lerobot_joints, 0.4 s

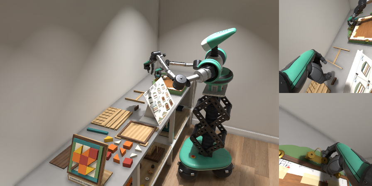R joints 50 36 -41 69 34 -60 31, 651 -311 74, 0 1 -100, 98 -18 0, 18, tips 14 31 124, 24 63 125, 7 64 125, -10 40 60, -21 39 55. L joints 77 58 -49 98 84 -81 1, 532 237 349, 0 0 -100, -82 57 0, 20, tips 15 -22 124, 15 -71 125, 6 -43 74, -10 -41 66, -21 -39 60. Torso joints 304. Base. Camera -192 2071 1089, 37 -82 -43, -91 -41 0
{"right_j1.pos": 50.2, "right_j2.pos": 36.2, "right_j3.pos": -40.9, "right_j4.pos": 68.7, "right_j5.pos": 34.3, "right_j6.pos": -60.5, "right_j7.pos": 30.6, "right_grip.pos": 19, "right_thumb_x.pos": 14.4, "right_thumb_y.pos": 30.6, "right_thumb_z.pos": 123.8, "right_index_x.pos": 23.9, "right_index_y.pos": 62.7, "right_index_z.pos": 125.3, "right_middle_x.pos": 6.6, "right_middle_y.pos": 64.3, "right_middle_z.pos": 125.2, "right_ring_x.pos": -9.8, "right_ring_y.pos": 39.9, "right_ring_z.pos": 60.5, "right_little_x.pos": -21.2, "right_little_y.pos": 39.5, "right_little_z.pos": 54.5, "left_j1.pos": 77.3, "left_j2.pos": 57.7, "left_j3.pos": -48.5, "left_j4.pos": 98.3, "left_j5.pos": 83.8, "left_j6.pos": -81.2, "left_j7.pos": 1.3, "left_grip.pos": 21, "left_thumb_x.pos": 15.2, "left_thumb_y.pos": -22.5, "left_thumb_z.pos": 124.3, "left_index_x.pos": 14.9, "left_index_y.pos": -71.2, "left_index_z.pos": 125.5, "left_middle_x.pos": 6.4, "left_middle_y.pos": -43.4, "left_middle_z.pos": 74.0, "left_ring_x.pos": -9.9, "left_ring_y.pos": -40.5, "left_ring_z.pos": 65.7, "left_little_x.pos": -21.0, "left_little_y.pos": -38.7, "left_little_z.pos": 59.9, "t1.pos": 303.5, "forward.pos": 0.0, "left.pos": 0.0, "turn_left.pos": 0.0}

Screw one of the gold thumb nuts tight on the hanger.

{"right_j1.pos": 57.4, "right_j2.pos": 20.3, "right_j3.pos": -40.6, "right_j4.pos": 53.8, "right_j5.pos": 7.2, "right_j6.pos": -85.3, "right_j7.pos": 78.4, "right_grip.pos": 3, "right_thumb_x.pos": 16.0, "right_thumb_y.pos": 39.2, "right_thumb_z.pos": 121.8, "right_index_x.pos": 23.0, "right_index_y.pos": 57.4, "right_index_z.pos": 124.0, "right_middle_x.pos": 5.5, "right_middle_y.pos": 58.4, "right_middle_z.pos": 123.2, "right_ring_x.pos": -9.8, "right_ring_y.pos": 41.4, "right_ring_z.pos": 56.8, "right_little_x.pos": -21.4, "right_little_y.pos": 41.0, "right_little_z.pos": 51.8, "left_j1.pos": 77.4, "left_j2.pos": 57.7, "left_j3.pos": -48.5, "left_j4.pos": 98.3, "left_j5.pos": 83.7, "left_j6.pos": -81.2, "left_j7.pos": 1.3, "left_grip.pos": 20, "left_thumb_x.pos": 15.4, "left_thumb_y.pos": -22.8, "left_thumb_z.pos": 124.3, "left_index_x.pos": 14.8, "left_index_y.pos": -71.6, "left_index_z.pos": 125.5, "left_middle_x.pos": 6.4, "left_middle_y.pos": -43.5, "left_middle_z.pos": 74.2, "left_ring_x.pos": -10.0, "left_ring_y.pos": -40.6, "left_ring_z.pos": 65.0, "left_little_x.pos": -20.7, "left_little_y.pos": -38.6, "left_little_z.pos": 60.0, "t1.pos": 303.5, "forward.pos": 0.0, "left.pos": 0.0, "turn_left.pos": 0.0}
